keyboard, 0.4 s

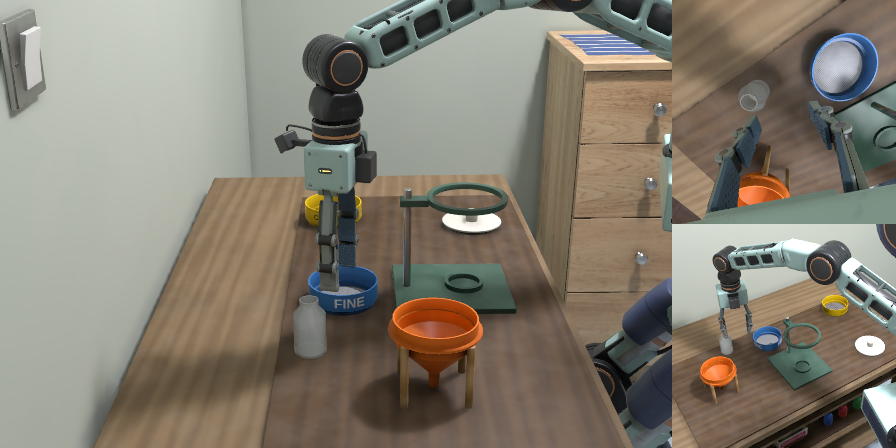R -7 512 1100, 0 100 -1, 31 1 95, 70. Base. Camera 637, -1 38 93, 100 2 0

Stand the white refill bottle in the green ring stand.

B 9 42 0.0
